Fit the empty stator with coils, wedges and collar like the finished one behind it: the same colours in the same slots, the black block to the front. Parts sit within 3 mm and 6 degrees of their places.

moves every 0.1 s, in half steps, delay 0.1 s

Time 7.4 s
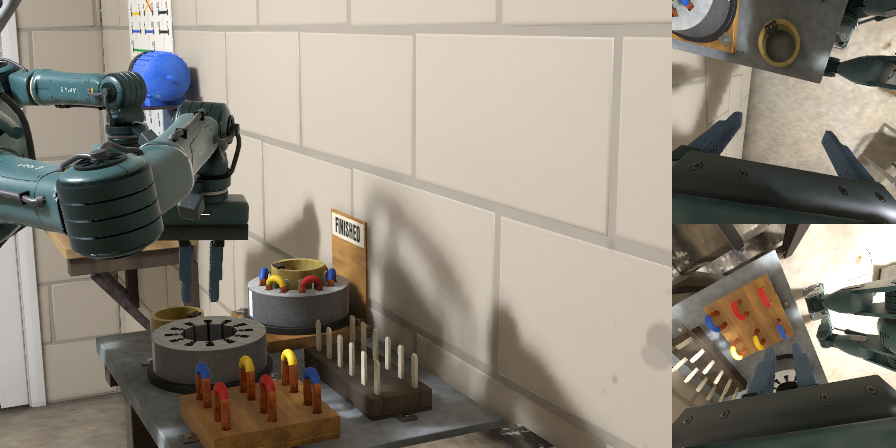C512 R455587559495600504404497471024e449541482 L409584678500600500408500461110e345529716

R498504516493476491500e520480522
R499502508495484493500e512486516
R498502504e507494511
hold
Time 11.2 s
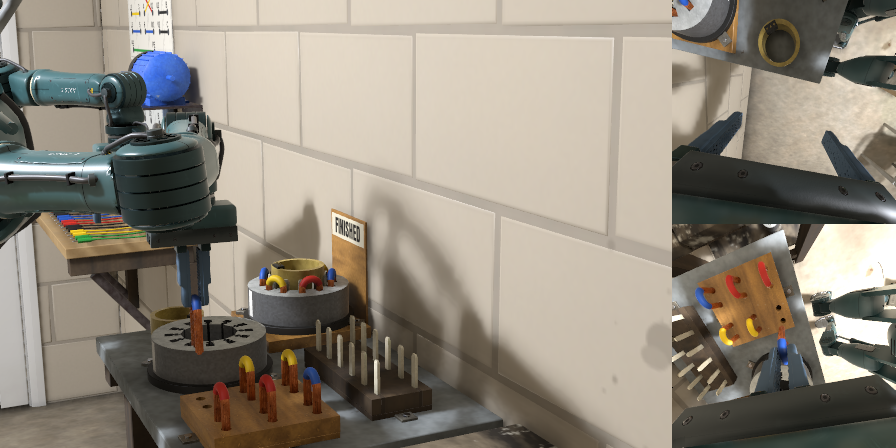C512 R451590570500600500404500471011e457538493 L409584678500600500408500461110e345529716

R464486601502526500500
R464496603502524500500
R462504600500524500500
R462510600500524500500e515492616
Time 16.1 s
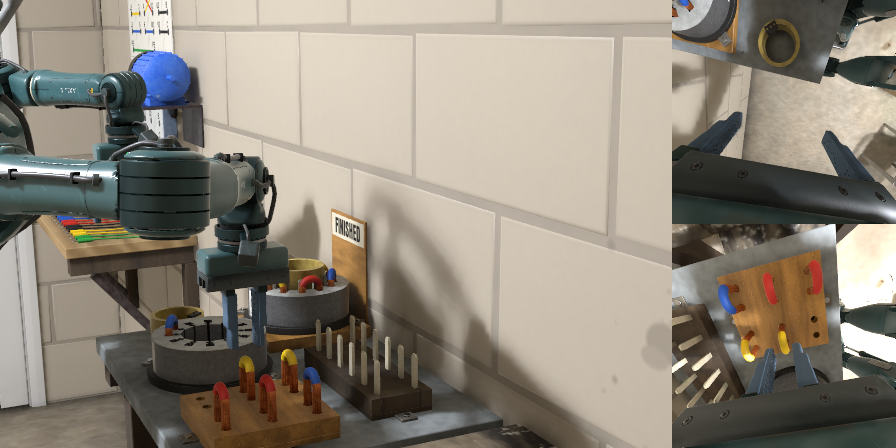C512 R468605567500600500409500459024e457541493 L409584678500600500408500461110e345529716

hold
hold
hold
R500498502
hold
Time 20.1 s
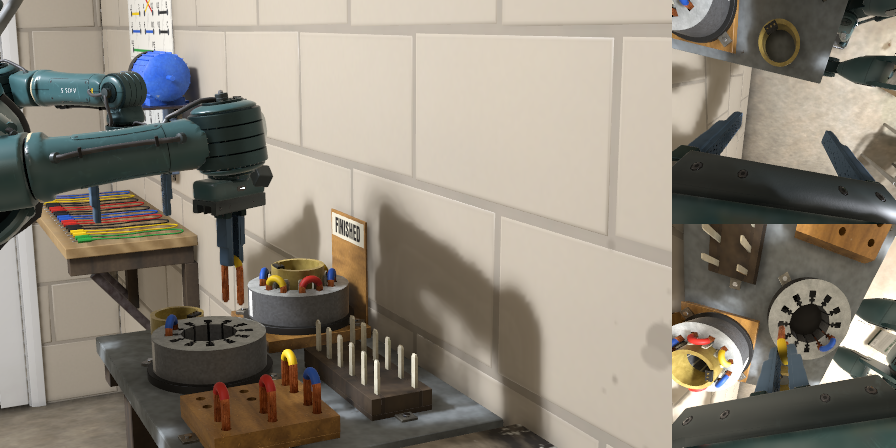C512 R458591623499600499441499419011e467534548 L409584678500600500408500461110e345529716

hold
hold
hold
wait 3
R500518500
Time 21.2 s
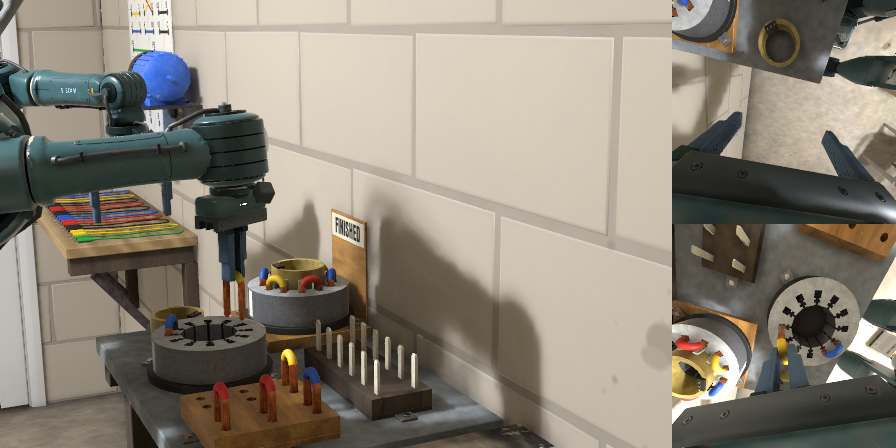C512 R458597623499600499442499419011e468538548 L409584678500600500408500461110e345529716

R500538500e500510504
R500542500
R500546500
R500540500
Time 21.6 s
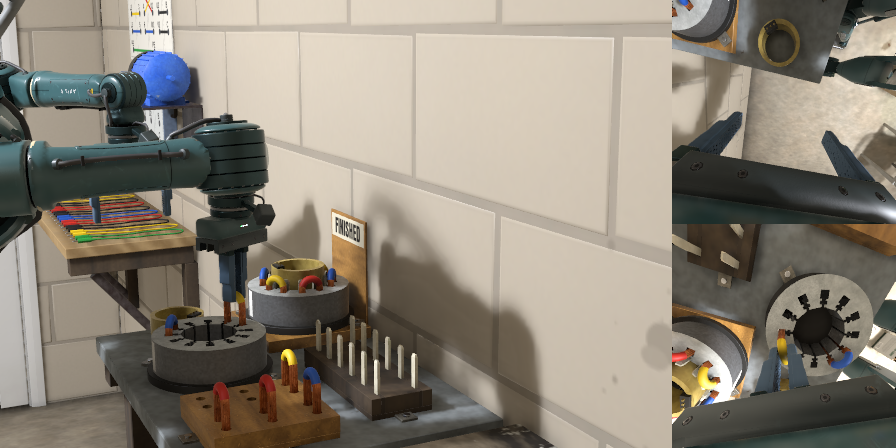C512 R458606623499600499442499419011e468541549 L409584678500600500408500461110e345530715

R500530500
R500516500
R500506500500500498500
hold
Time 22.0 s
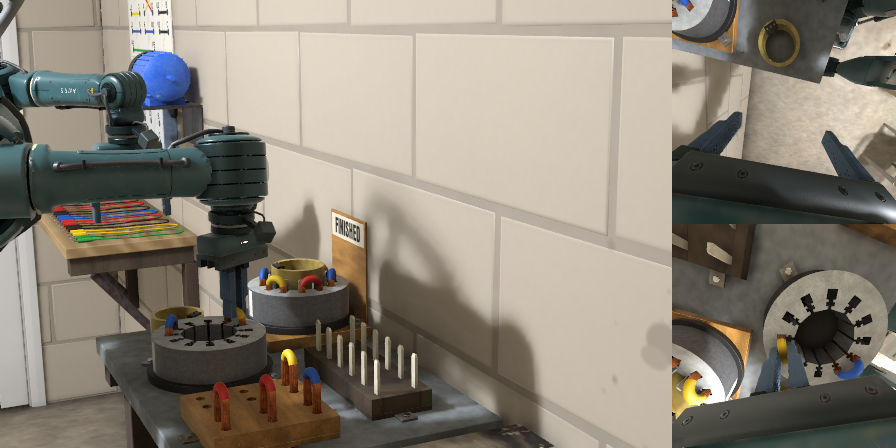C512 R458611623500600499442499419011e468544549 L409584678500600500408500461110e345530715

hold
R500504500500500500510
hold
hold
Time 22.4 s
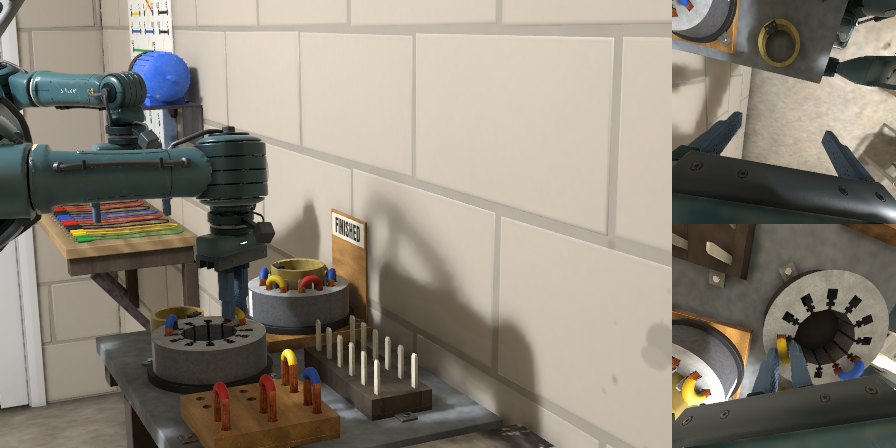C512 R458611623500600500442500419021e468544549 L409584678500600500408500461110e345530715

hold
R500496498
R500484500
R500468500
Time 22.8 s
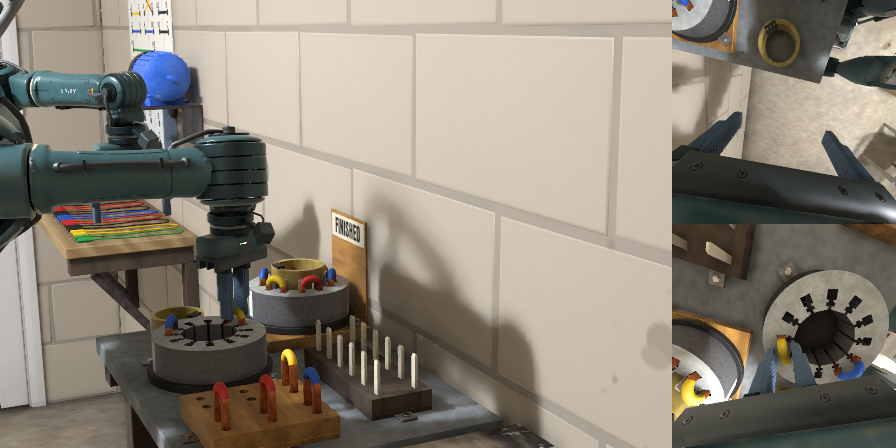C512 R458610623500600500442500419021e468544549 L409584678500600500408500461110e345530715

R500458500
R502456496500502500503
R513468473500510500500
R526480445500518500500
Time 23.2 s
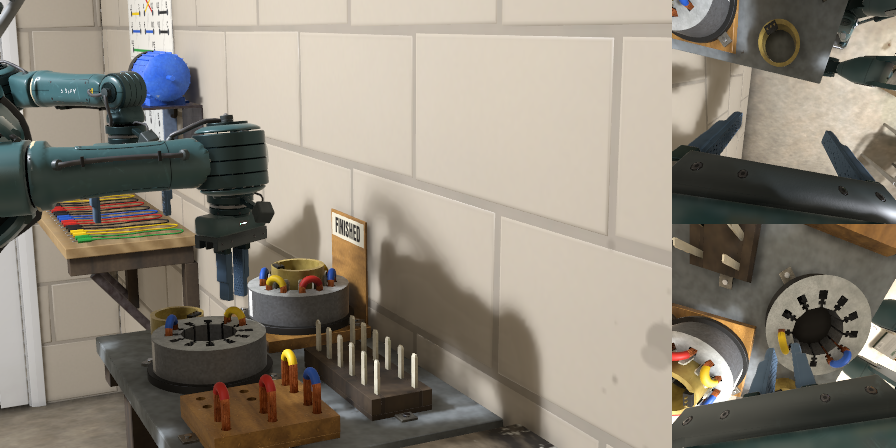C512 R458603622500600500441500420021e468541548 L409584678500600500408500461110e345530715

R537492424500522500500e507490422
R540500416500524500503e503496418
R542504412500524500500e498500409
R543506410500524502500e492502409
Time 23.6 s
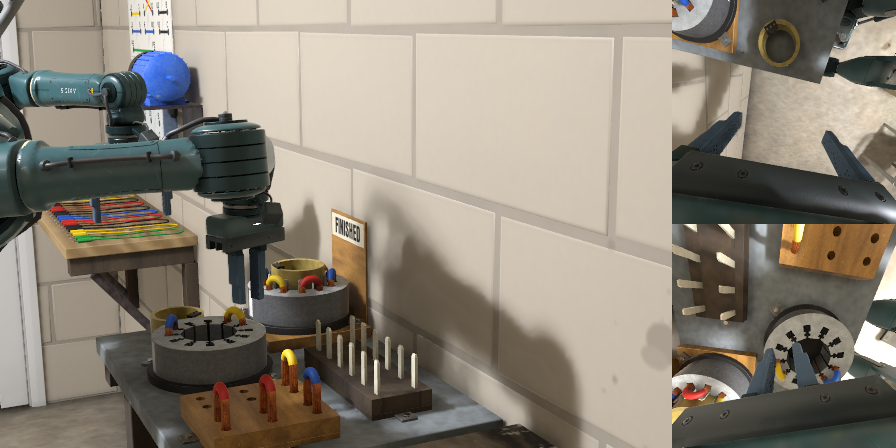C512 R467601604500600500427500432024e469539528 L409584678500600500408500461110e345530715

R542508412500524502500e488500414
R542508414500526500500
R540510412498526500500
R538512416498524500500
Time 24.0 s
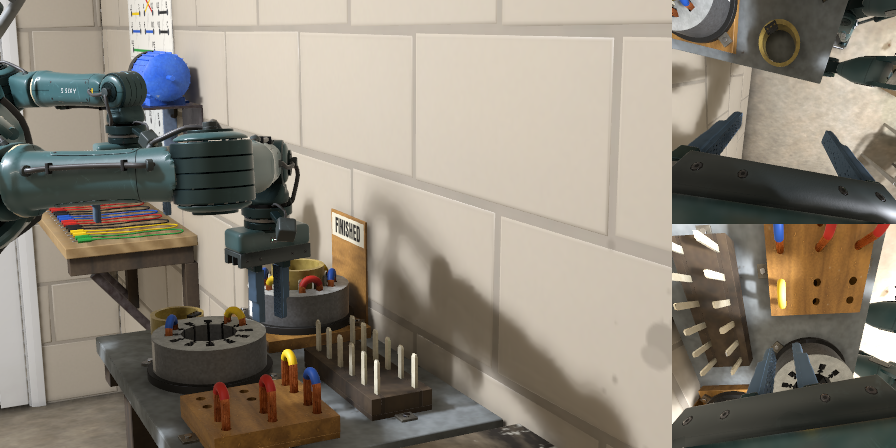C512 R475603587500600501417500445024e467539515 L409584678500600500408500461110e345530715

R534510429500522500500
R526508447500520500500
R513506471
R505502491498504500500
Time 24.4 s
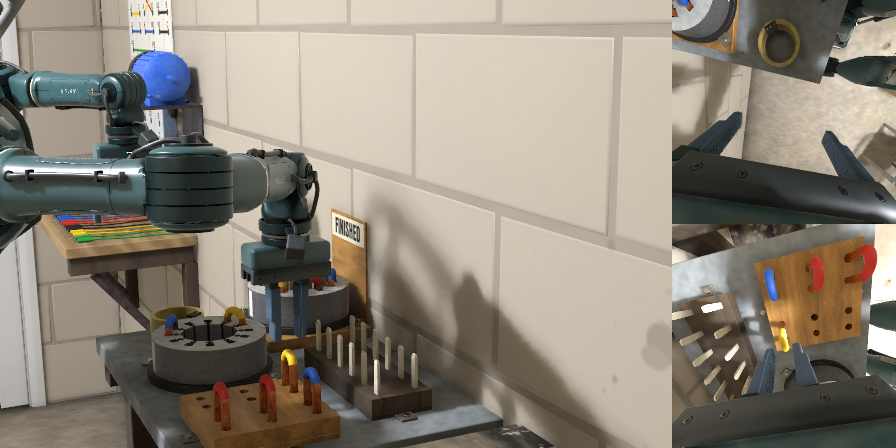C512 R482605574500600500409500458024e462541502 L409584678500600500408500461110e345530715

R500500500
hold
hold
hold
R500518502
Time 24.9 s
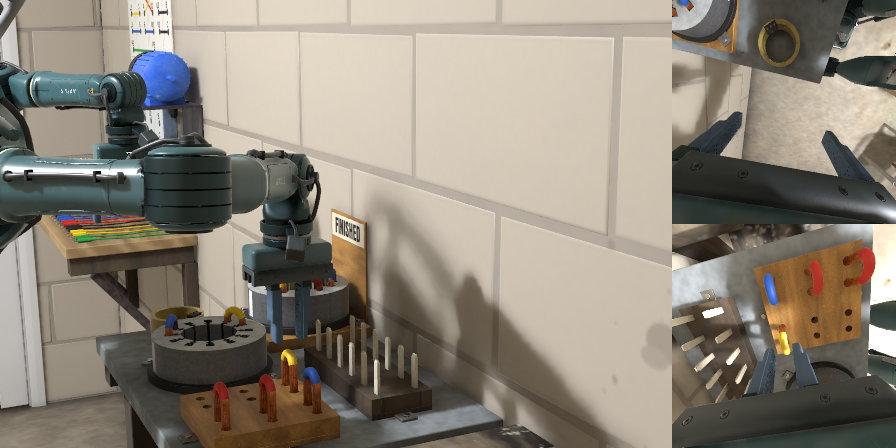C512 R482605573500600500409500459024e462541501 L409584678500600500408500461110e345530715

R498536502
R498538500
R500524500
R500512500
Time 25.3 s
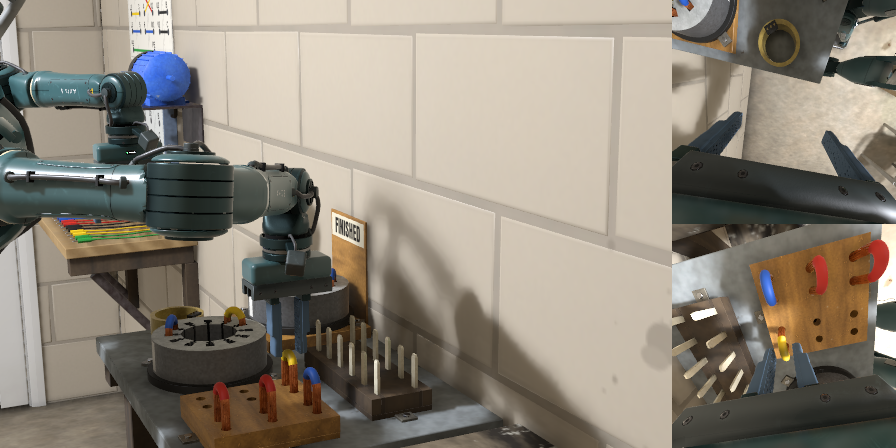C512 R482611574500600500409499459024e462544502 L409584678500600500408500461110e345530715

R500504500
hold
R500500500502500498476
hold
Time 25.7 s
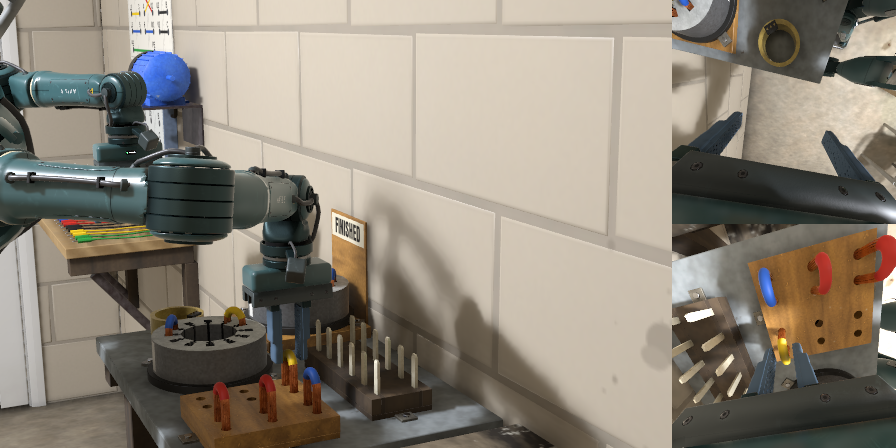C512 R482612574500600500409500459024e462544502 L409584678500600500408500461110e345530715

R500500500500500500500
hold
hold
hold
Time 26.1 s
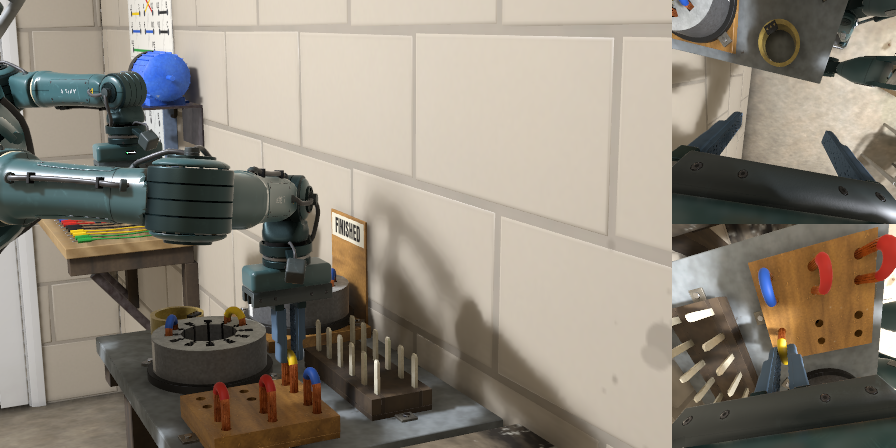C512 R482612574500600500409500459011e462544502 L409584678500600500408500461110e345530715

R500498500
R500486500
R500470500e498480498
R500446500
R498428502
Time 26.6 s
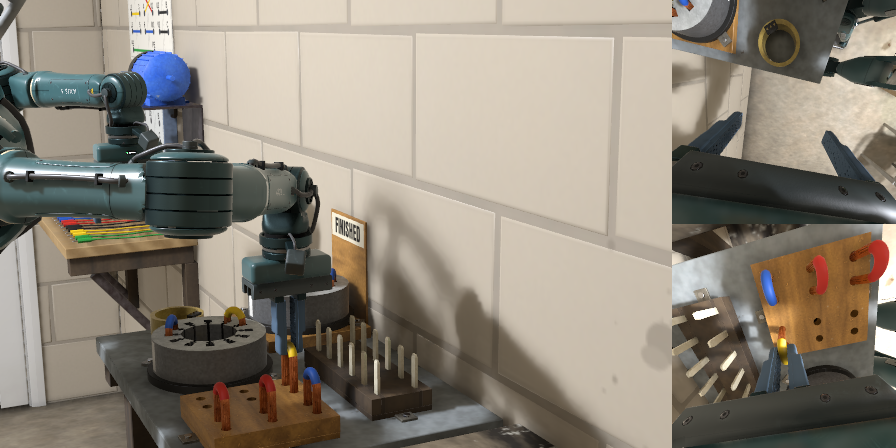C512 R482608574500600500409500459011e462543502 L409584678500600500408500461110e345530715

R491422507500492500500
R478430514500482500500
R456442529500476500500
R437456541500476500500
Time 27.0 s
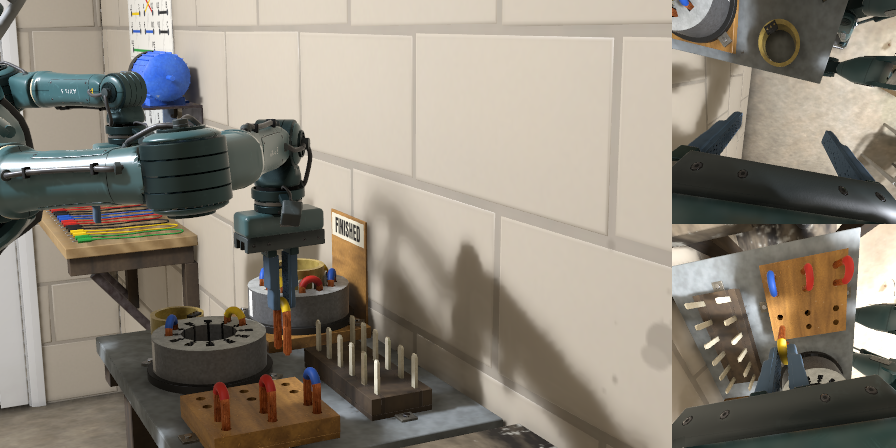C512 R479592576501600500413501451011e462537501 L409584678500600500408500461110e345530715

R426470550500476500500e514480540
R420484551500474502500e515480546
R419498553500474502500e516486552
R417504553500476500500
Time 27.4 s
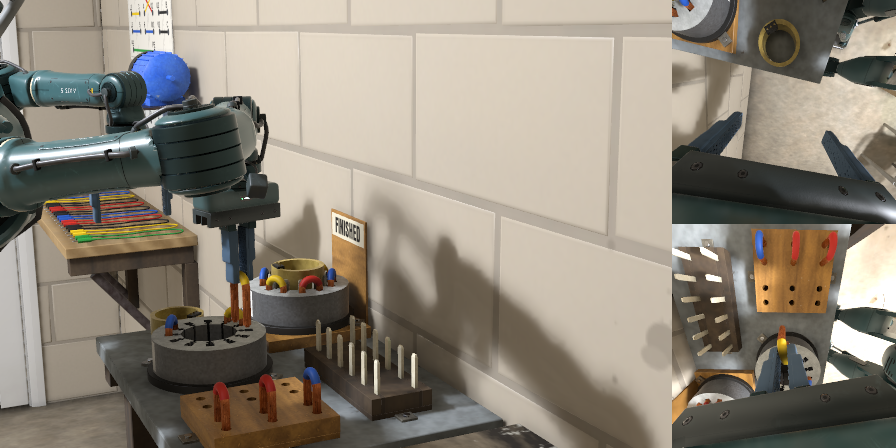C512 R460587587500600500425500434011e465532512 L409584678500600500408500461110e345530715

R420508551500476500500
R422512549500476500500
R435514543500478502500
R450512532500480500500
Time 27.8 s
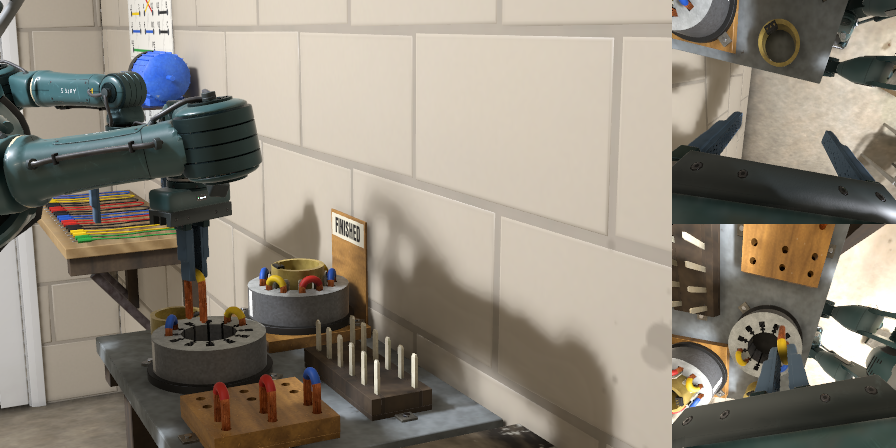C512 R446589596501600500436500423011e467532523 L409584678500600500408500461110e345530715

R474508517502488500500
hold
hold
hold
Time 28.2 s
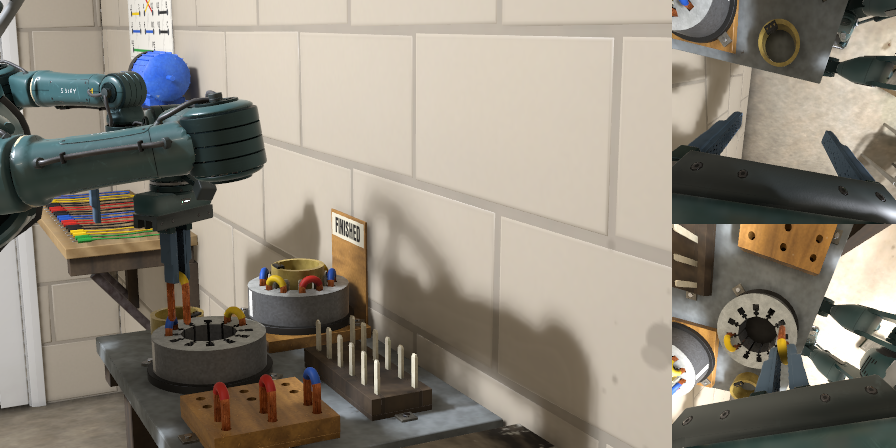C512 R441591599500600500441500419011e468533529 L409584678500600500408500461110e345530715

R502516500
R502534500500498502500e502514500
R502540500e502514502
R502534500500500500500
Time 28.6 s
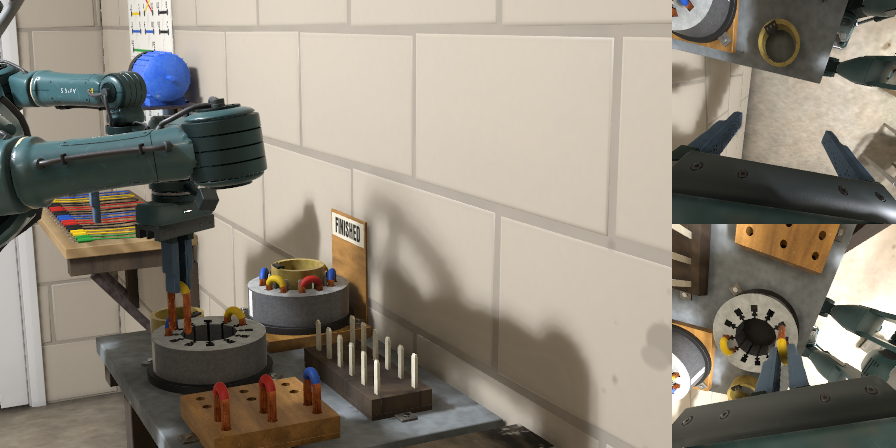C512 R441595599499600500442500419011e468534529 L409584678500600500408500461110e345530715

R500536500
R498538500
R500542500
R500546500
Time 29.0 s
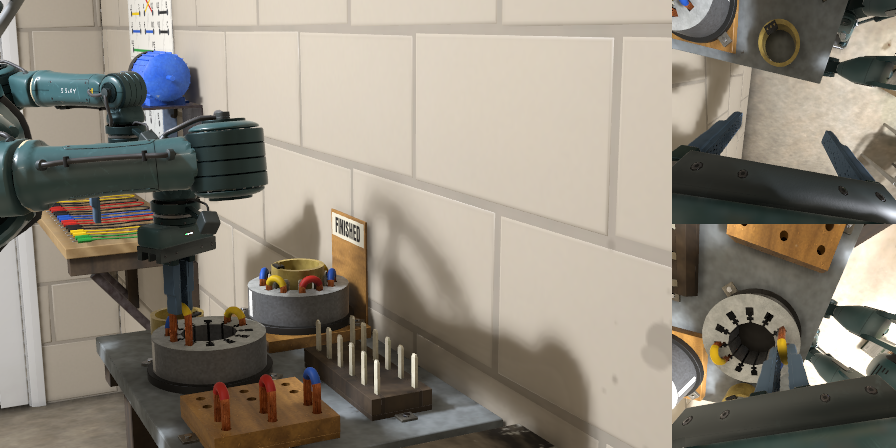C512 R441603599499600500442500419011e469538530 L409584678500600500408500461110e345530715

R500540500
R500530500
R500514498
hold
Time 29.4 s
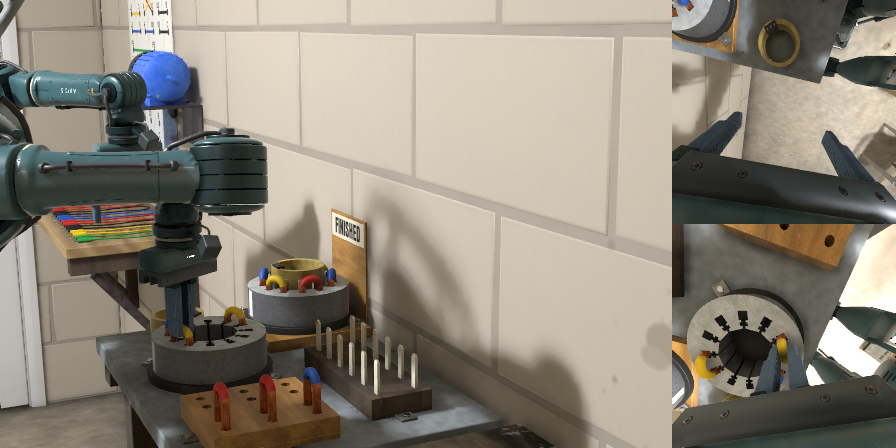C512 R442611600499600500442500419012e469543530 L409584678500600500408500461110e345530715

hold
R500502500
R500502500500500500510
hold
hold
